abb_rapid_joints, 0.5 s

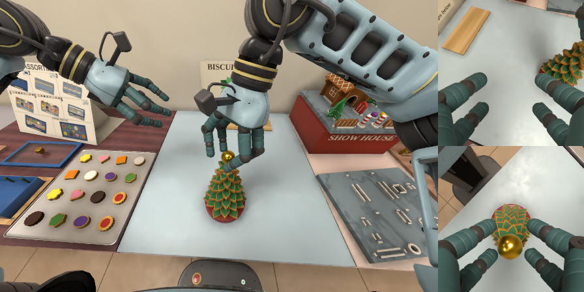R joints 106 25 -70 105 -54 99 -136, 314 0 237, -22 22 -95, 70 72 0, 30, tips 19 -23 131, 19 24 131, -19 23 131, -19 -23 131. L joints 89 70 -54 117 -60 79 -107, 425 161 265, 24 -65 -72, -94 -35 0, 48, tips 19 32 131, 19 -33 131, -19 -33 131, -19 33 131. Torso joints 580. Base. Head 3 47. Camera 133 5 460, 68 4 -73, 5 -100 0
T_ROB_R: MoveAbsJ [105.9,24.7,-70.2,104.5,-54.3,98.7,-135.6], vmax, fine, tool0;
T_ROB_R: g_MoveTo 30.4;
T_ROB_R: Set_thumb [18.6,-22.6,131.4];
T_ROB_R: Set_index [18.6,24.1,131.1];
T_ROB_R: Set_middle [-18.6,23.1,131.2];
T_ROB_R: Set_ring [-18.6,-23.0,130.9];
T_ROB_L: MoveAbsJ [88.5,70.1,-54.2,116.5,-60.2,78.5,-106.6], vmax, fine, tool0;
T_ROB_L: g_MoveTo 48.4;
T_ROB_L: Set_thumb [18.6,32.1,130.9];
T_ROB_L: Set_index [18.6,-32.5,131.2];
T_ROB_L: Set_middle [-18.6,-33.1,131.4];
T_ROB_L: Set_ring [-18.6,32.7,131.3];
Set_torso [580.2];
Set_base [0.0,0.0,0.0];
Set_head [3.0,47.0];

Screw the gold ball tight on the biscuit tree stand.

T_ROB_R: MoveAbsJ [114.0,18.6,-74.6,106.0,-60.7,104.1,-136.6], vmax, fine, tool0;
T_ROB_R: g_MoveTo 12.9;
T_ROB_R: Set_thumb [18.6,-15.8,129.9];
T_ROB_R: Set_index [18.6,16.0,129.6];
T_ROB_R: Set_middle [-18.6,14.8,129.7];
T_ROB_R: Set_ring [-18.6,-15.2,129.9];
T_ROB_L: MoveAbsJ [88.6,69.9,-54.2,116.3,-60.2,78.6,-106.6], vmax, fine, tool0;
T_ROB_L: g_MoveTo 48.7;
T_ROB_L: Set_thumb [18.6,32.3,130.9];
T_ROB_L: Set_index [18.6,-32.8,131.2];
T_ROB_L: Set_middle [-18.6,-33.0,131.5];
T_ROB_L: Set_ring [-18.6,32.6,131.4];
Set_base [-0.1,0.0,0.0];
Set_head [3.1,47.0];
